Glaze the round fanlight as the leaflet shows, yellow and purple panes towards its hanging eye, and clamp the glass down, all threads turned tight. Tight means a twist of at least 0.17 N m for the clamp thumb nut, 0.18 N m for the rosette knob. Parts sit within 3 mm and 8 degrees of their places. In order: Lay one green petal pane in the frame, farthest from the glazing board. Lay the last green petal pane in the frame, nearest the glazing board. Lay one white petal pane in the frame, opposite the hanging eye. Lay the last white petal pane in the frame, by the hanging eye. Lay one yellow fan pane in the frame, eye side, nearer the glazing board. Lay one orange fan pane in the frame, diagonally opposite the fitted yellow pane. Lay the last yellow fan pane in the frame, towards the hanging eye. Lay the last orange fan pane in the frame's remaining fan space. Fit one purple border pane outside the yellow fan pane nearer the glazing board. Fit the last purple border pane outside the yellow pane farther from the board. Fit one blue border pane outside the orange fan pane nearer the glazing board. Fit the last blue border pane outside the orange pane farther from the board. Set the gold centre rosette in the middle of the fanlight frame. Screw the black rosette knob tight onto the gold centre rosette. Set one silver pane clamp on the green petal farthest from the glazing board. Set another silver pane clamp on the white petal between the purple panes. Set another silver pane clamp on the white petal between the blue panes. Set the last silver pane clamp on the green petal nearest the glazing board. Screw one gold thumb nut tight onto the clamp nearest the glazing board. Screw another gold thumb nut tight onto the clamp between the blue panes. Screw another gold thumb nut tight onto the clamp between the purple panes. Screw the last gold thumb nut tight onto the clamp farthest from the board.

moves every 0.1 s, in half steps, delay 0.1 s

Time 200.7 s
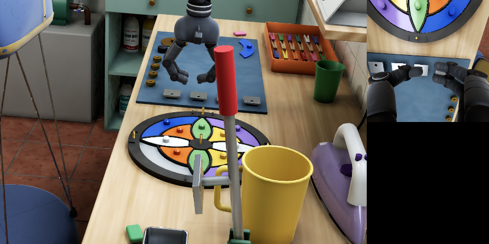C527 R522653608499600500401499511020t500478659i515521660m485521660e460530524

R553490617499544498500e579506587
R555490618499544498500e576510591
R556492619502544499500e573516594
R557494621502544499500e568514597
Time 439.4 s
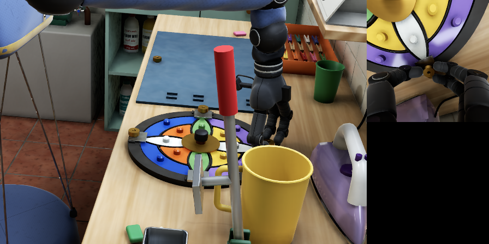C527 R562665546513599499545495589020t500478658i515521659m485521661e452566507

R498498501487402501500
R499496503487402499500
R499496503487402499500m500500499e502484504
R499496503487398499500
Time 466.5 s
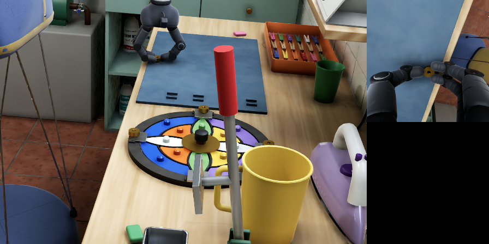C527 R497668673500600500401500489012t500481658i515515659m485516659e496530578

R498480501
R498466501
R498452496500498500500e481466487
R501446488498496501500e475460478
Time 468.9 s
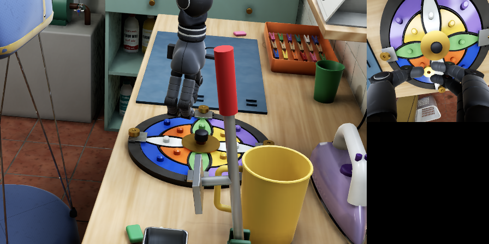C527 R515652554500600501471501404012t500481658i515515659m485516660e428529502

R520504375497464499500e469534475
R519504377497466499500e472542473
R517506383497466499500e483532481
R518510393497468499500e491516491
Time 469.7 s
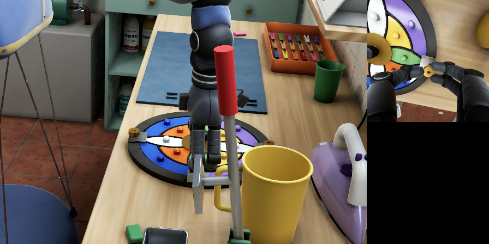C527 R522658512500600501512501401012t500481658i515515659m485516660e420538495

hold
hold
R499496503
hold
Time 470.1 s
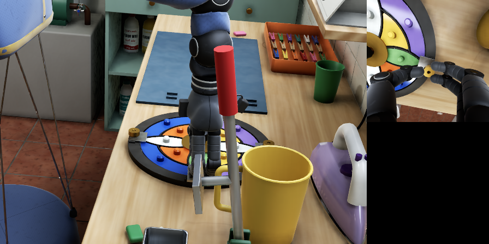C527 R522661511500600500513500401012t500481658i515515659m485516660e420538495

hold
hold
hold
R499496503
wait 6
R499494503
hold
hold
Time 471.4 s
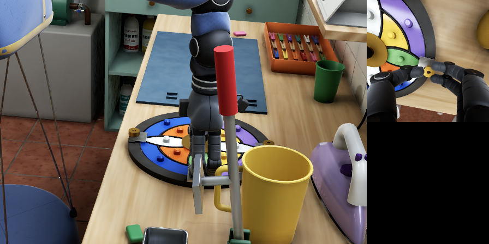C527 R522661512500600500513500401012t500481658i515515659m485516660e420538495

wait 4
R496498502
R498500501
R498502501
R499502503
R499502503
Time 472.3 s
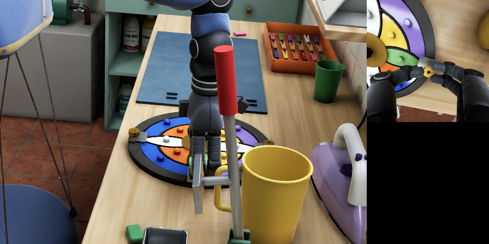C527 R522661511500600500513500401012t500481658i515515659m485516660e420539495

R499502503
R498502501
R498502501
hold
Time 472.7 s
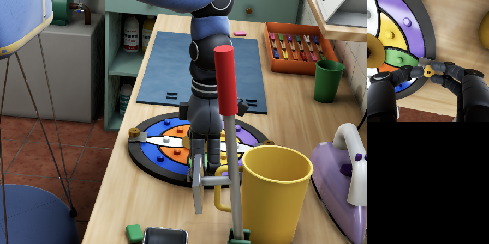C527 R522663511500600500513500401012t500481658i515515659m485516660e421539495

Ri500498499
Rt500503499i500498500m500498499
hold
hold
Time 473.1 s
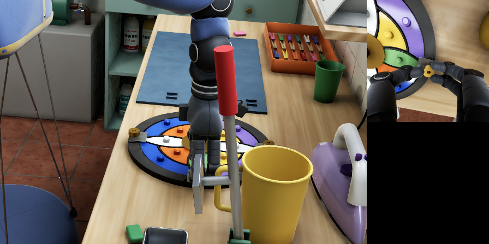C527 R522663511500600500513500401012t500481658i515515659m485516660e421539495

hold
hold
hold
R499502503t500505497i500496498m500495498
R499508503500506500500t500508496i500493497m500493497
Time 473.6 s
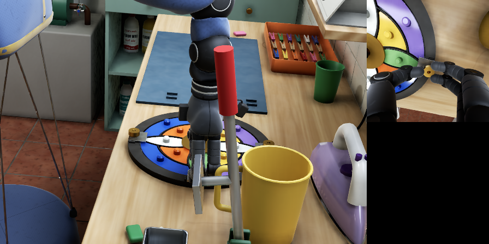C527 R522663511500600500513500401013t500481658i515516660m485516660e421539495

R499506503500540500500i500494497m500494497
R500500500499578498500m500493497
R500500500500598500500t500509496i500494498e499520494
R500500500500602500500m500493497
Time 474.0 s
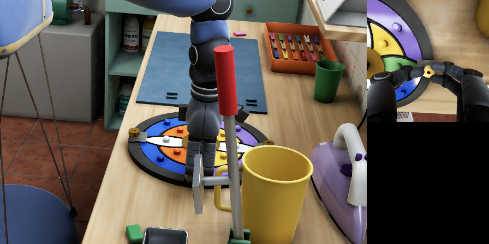C527 R522664511500600500485500401011t500481658i515514659m485515659e420542494

R500500500498602501500
R499500498498602501500
R497500499500602500500e503518497
R497500499500600500500t500508496
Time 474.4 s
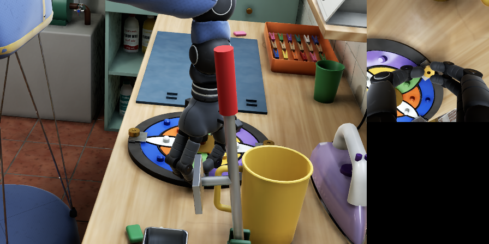C527 R522664511500600500422500438011t500481658i515514660m485515660e420546493

R497500499500602500500
R497500499500602500500i500495497m500494497
R496500500500600500500i500495498m500494498e501516497
R496500500498600501500
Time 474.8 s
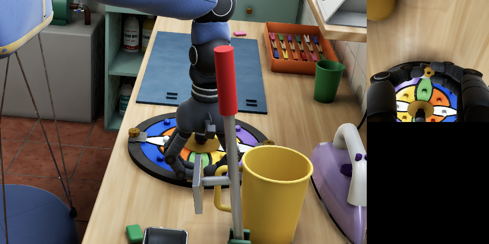C527 R522664511500600500400500507010t500481658i515514659m485515659e419550492

R496498500498602501500
R496500500500602500500
R494500501500600500500e498516496
R494500501500598500500
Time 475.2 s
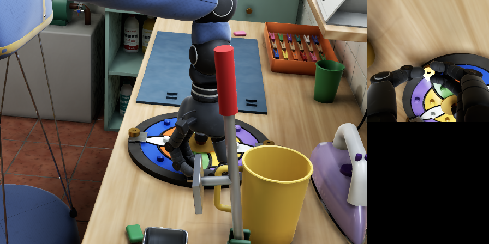C527 R522664510500600500431500572011t500481658i515514660m485516660e419552491

R495500502500598500500
R495500502500598500500t500507497e501518497
R495498502500598500500
R495498504500596500500e502512499
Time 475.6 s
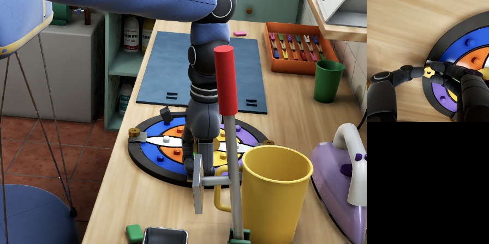C527 R522664510500600500495500600011t500481658i515514660m485516660e418555490

R495500504500596500500
R497498503498596501500
R497498503498598501500e504510500
R497498503500598500500
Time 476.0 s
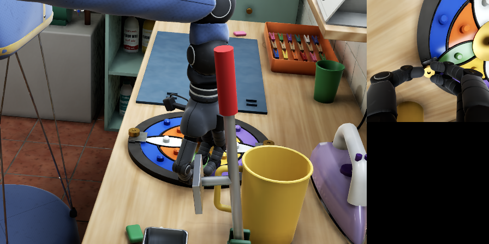C527 R521664511500600500561500579011t500481658i515514660m485516660e417557490

R497498503500596500500i500495497
R497498503500596500500e504516498
R500498504500596500500t500506497
R500498504500596500500e504510500
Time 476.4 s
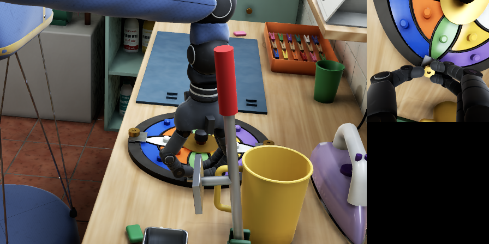C527 R521664511500600500598500519011t500481658i515514660m485516660e417559490

R499496503500594500500m500495498
R499496503500596500500t500503499i500498499m500497499
R499498503500598500500t500499500i500500501m500500501e502512499
R499498503500578500500t500498500i500502500m500502500
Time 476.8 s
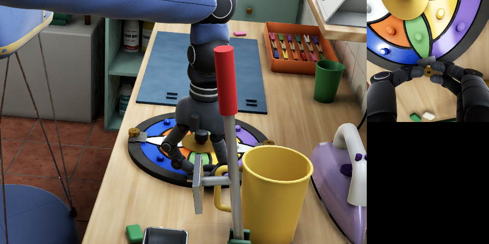C527 R521664511500600500587500451011t500481658i515514659m485516660e417562489

R499496503500508500500t500497500i500503500m500503500
R498498501500440500500t500497500i500504500m500504500e503498501
R498496501500408500500t500497500m500503500
R496496502500402500500t500499500i500503500e501490502
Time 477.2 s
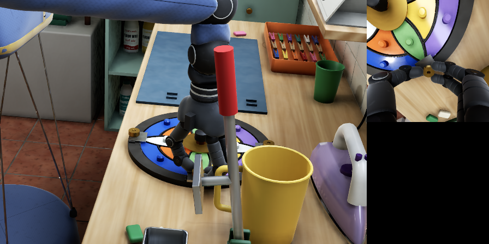C527 R521665511500600500581500441017t500478659i515517660m485518660e417562489

R496496502500404500500i500501500
R498494501500402500500i500502500m500501500
R498496501500402500500e503494501
R498498501502402499500
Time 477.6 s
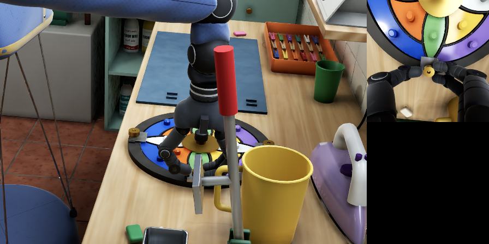C527 R521664511500600500600500509020t500477659i515520660m485520660e417560490

R498496501502404499500e503490503
R498498501500404500500
R501494502499404498500t500501500
R500496500500402500500e506490504
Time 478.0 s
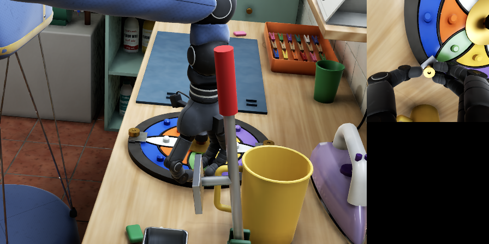C527 R521664511500600500569500572021t500477659i515521660m485521661e417557490

R500496500500404500500
R501496502500404500500
R500496504500402500500e506490504
R500496504500402500500
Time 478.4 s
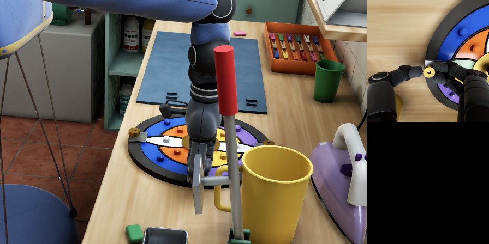C527 R521664510499600500505500600020t500478659i515521660m485521661e418555491

R501496502499404498500
R500498500500404500500e503490503
R499496503500404500500
R500494504500404500500
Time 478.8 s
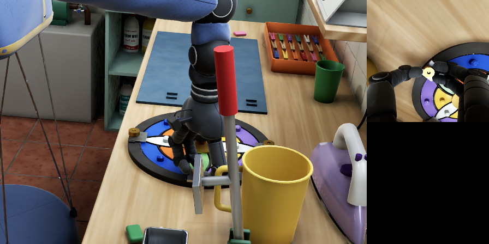C527 R522665510500600500437500578020t500478659i515521660m485521661e419552491

R499496503500402500500e503492503
R499498503502404499500
R498496505502404499500e504486505
R498496505500402500500
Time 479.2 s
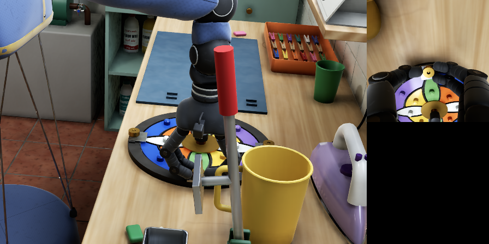C527 R522664510500600500402500518020t500478659i515521660m485521661e419550492

R500494504499402498500
R497498503499402498500e504488505
R497498503500404500500i500499500m500498500
R497496503500402500500t500502499m500498499
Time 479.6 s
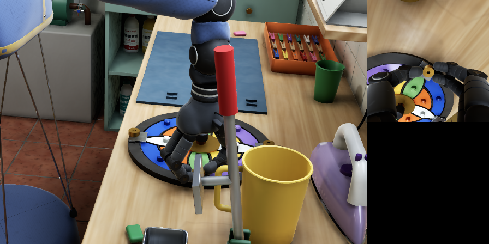C527 R522665511500600500414500449021t500477659i515521660m485521661e420546493

R497496503502404499500t500503499i500497499m500497499
R497494503502402499500t500505498i500496498m500496498e504486505
R496496502500402500500t500509496i500493497m500493497
R496496502500404500500t500513493i500490495m500490495
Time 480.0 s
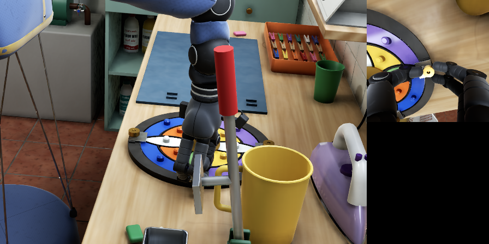C527 R522664511500600500470500405017t500479658i515519659m485518660e420543494

R496496502500454500500i500492496m500492496
R498496501500528500500t500512494i500491496m500492496e502506499
R500496500500580500500
R500494500499598498500m500491497
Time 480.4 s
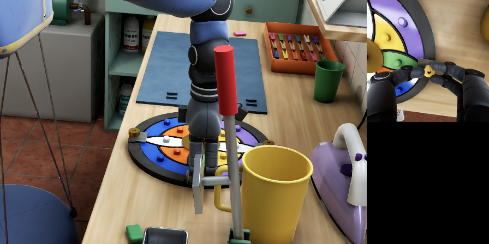C527 R522665512500600500499500400011t500482657i515516658m485515658e420541494

R499496498499602498500i500492497e498518495
R497496499500602500500
R497496499498602501500t500510495i500493497m500493497
R497496499498600501500
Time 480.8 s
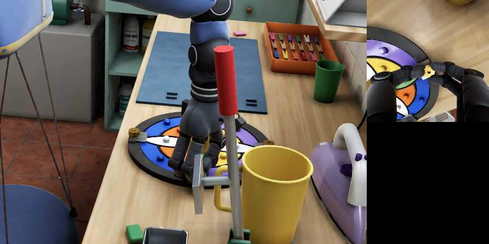C527 R522664511500600500434500425010t500482657i515515659m485515659e420545493

R497496499500600500500t500509496i500494497m500494497e500520496
R497496499500602500500
R496496500500600500500t500508496i500495497m500495497
R496496500500600500500e501516497
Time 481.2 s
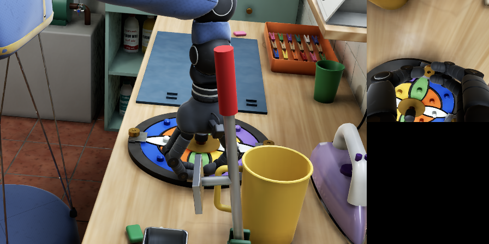C527 R522664511500600500401500487011t500482658i515515659m485515659e419548492

R496496500498600501500
R496496500498600501500
R496496500500602500500
R496496500500600500500e501516497
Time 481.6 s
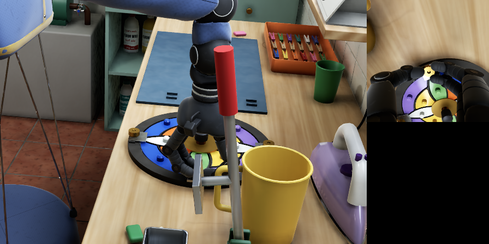C527 R522664511500600500417500556011t500482658i515515659m485515659e419551492

R495496502498600501500
R495496502498598501500
R495496502500600500500e501514497
R495496502500600500500
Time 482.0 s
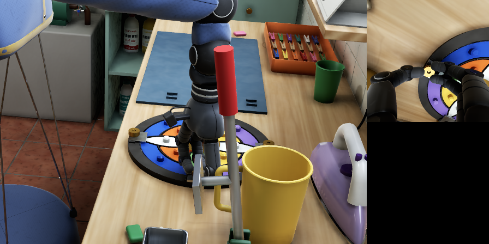C527 R522665510500600500474500596011t500482658i515515659m485515659e418554491

R497496503500598500500
R497496503500600500500e502514499
R497496503500600500500
R497496503498600501500
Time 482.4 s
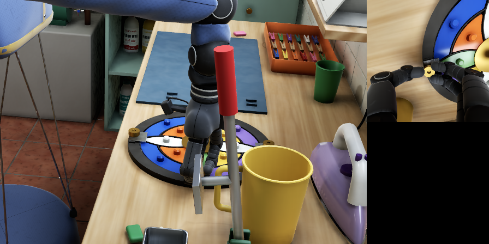C527 R521665510500600500544500590011t500482658i515516659m485516659e418556490

R497496503498598501500e501516497
R497496503500598500500
R499496503500598500500e499510498
R499496503500598500500
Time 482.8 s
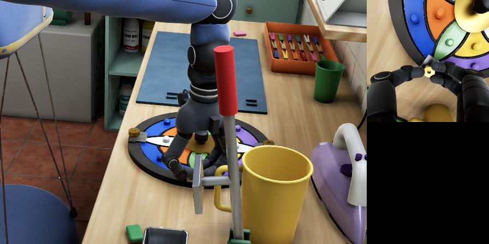C527 R521665511500600500592500538011t500482658i515516659m485516659e417559490

R500496504500596500500
R499496503500598500500e502510499
R501496502498598501500t500504498i500497499m500497499
R501496502498598501500t500499500i500500501m500500501
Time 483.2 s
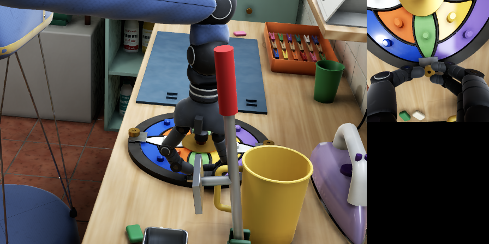C527 R521665511500600501595500468011t500482658i515516659m485515659e417561489

R501496502500588500500t500498500i500502500m500502500
R498496501500554500500t500498500i500503500m500503500e500502500
R498498501t500498499i500504499m500503499
hold
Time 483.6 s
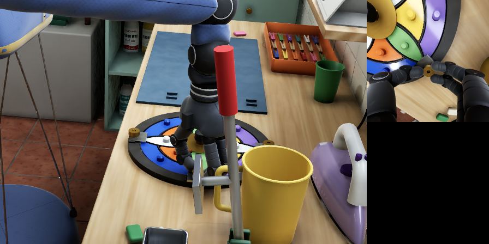C527 R521665511500600500561501420015t500479658i515517659m485517659e417562489

hold
R497496503499460498500m500501500
R496496502499420498500
R498496501500404500500t500500501i500500501
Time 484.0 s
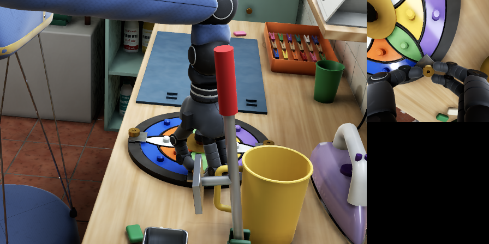C527 R521665511500600500568500427019t500478657i515520659m485519659e417562489

R498496501500404500500i500501501m500501501e506490504
R498496501500404500500
R498496501500402500500m500501501
R498496501500402500500e505494502
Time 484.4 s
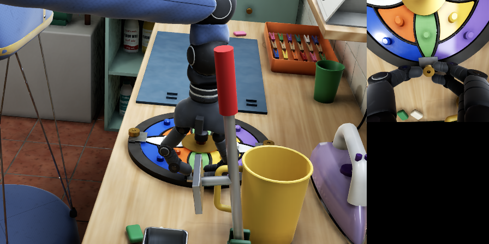C527 R521665511500600500599500489020t500477658i515520659m485520659e417560490

R498496501500402500500m500501500
R499496503500402500500
R499498503500402500500e506492504
R501496502500402500500
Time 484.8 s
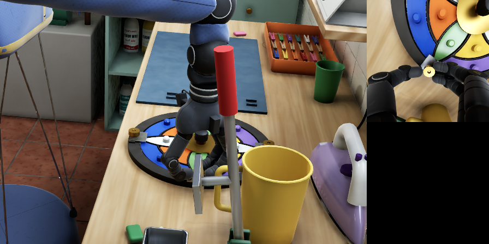C527 R521665511500600500582500557020t500477658i515521660m485521660e417558490

R501494502500402500500
R501496502500402500500e506490504
R501496502500402500500
R499496503500402500500
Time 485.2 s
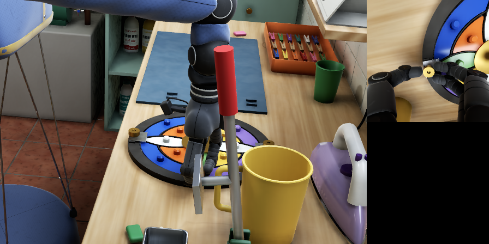C527 R521665510500600500524500597020t500477658i515521660m485521660e418556490

R499496503500404500500e506490504
R499496503500404500500
R499496503500402500500
R499498503500402500500e506492504
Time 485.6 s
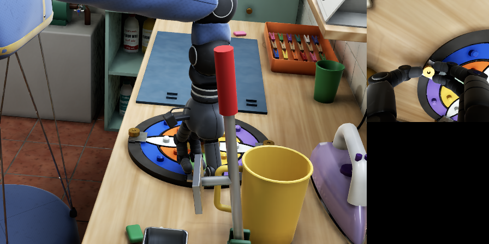C527 R522664510500600500454500589020t500477658i515521660m485521660e419553491

R499496503500404500500
R500494504500404500500
R497496503502402499500e503492503
R499498503502402499500
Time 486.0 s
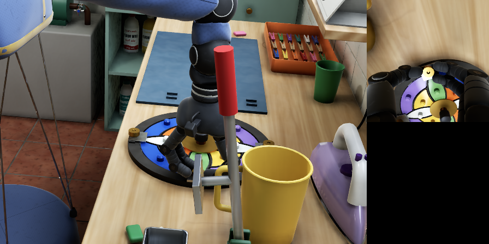C527 R522665511500600500407500537020t500477658i515521660m485521660e419551492

R497498503500402500500e504486505
R500496504499402498500
R498494505499404498500
R497496503500402500500e504486505
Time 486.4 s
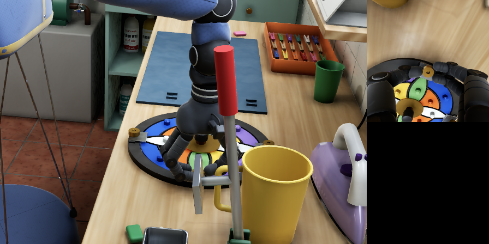C527 R522665511500600500406500467021t500477658i515521660m485521660e420548493

R497496503500402500500t500502500m500499500
R499496503500404500500t500503499i500498500m500498500
R497498503502402499500t500505498i500496499m500496499e504488505
R496496502502404499500t500509496i500493497m500493497
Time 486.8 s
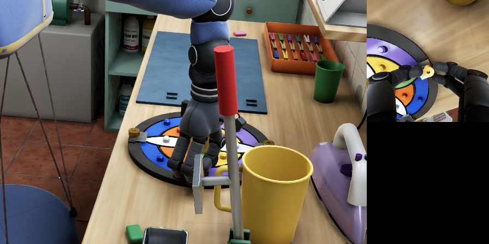C527 R522665511500600500452500413019t500478658i515520660m485520660e420544494

R495496502500402500500t500512493i500491495m500491495
R496496500500446500500t500512494
R498494501500522500500t500512495i500492497m500492497e503502501
R499494498500578500500t500511495i500492497
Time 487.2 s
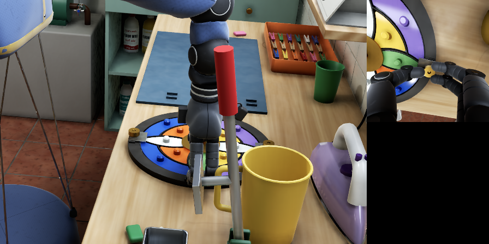C527 R522665512500600500510500401011t500482657i515516658m485516658e420542494

R499494498500598500500
R499496498498600501500t500512494i500491496m500491496
R497496499498600501500t500511494i500492496m500492496e503518497
R497496499499600498500
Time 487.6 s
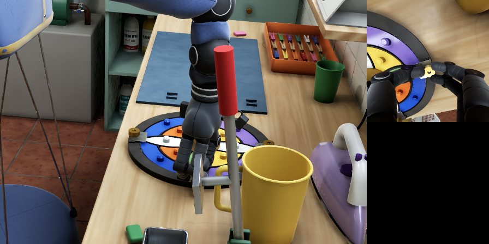C527 R522665511500600500451500413011t500482657i515516659m485516659e420545494

R497496499499602498500t500510495i500493497m500493497
R495496498500600500500e500518496
R496496500500602500500t500509495i500494497
R496496500498600501500m500494497
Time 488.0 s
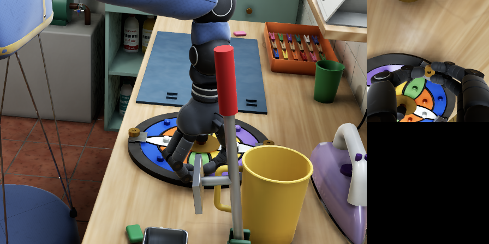C527 R522665511500600500405500468011t500482658i515515659m485516659e419548493

R496496500498600501500
R496496500500600500500e501516497
R494496501500600500500t500509496
R494496501500600500500
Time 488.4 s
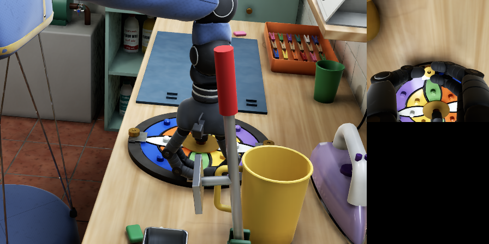C527 R522665511500600500408500538011t500482658i515515659m485516659e419551492

R494496501500600500500e501516497
R495496502498600501500
R495496502498600501500
R495496502500600500500i500495497m500495497e501516497
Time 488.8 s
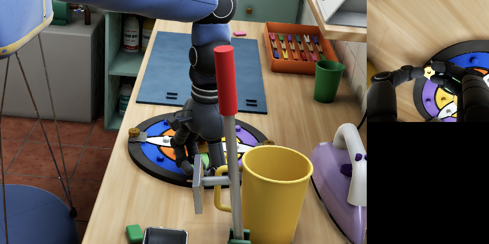C527 R522665510500600500455500590011t500482658i515515659m485516659e419553491

R495496502500600500500
R495496504500600500500t500508496
R497496503500600500500e502512499
R497496503500600500500
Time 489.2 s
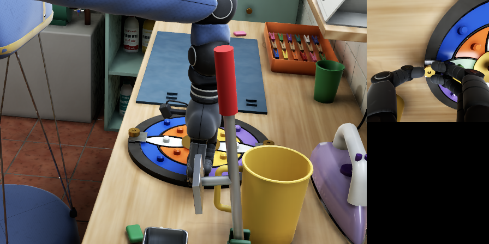C527 R521665510500600500525500597011t500482658i515516659m485516659e418556490

R498496505498600501500
R498496505500600500500
R500496504500596500500e502510499
R499496503500598500500
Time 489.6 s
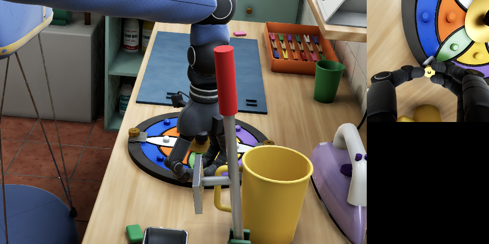C527 R521665510500600500583500555011t500482658i515516659m485516659e417559490

R500496504500598500500
R499496503500598500500e502512499
R501496502500598500500
R501496502498598501500t500504498i500497499m500497499
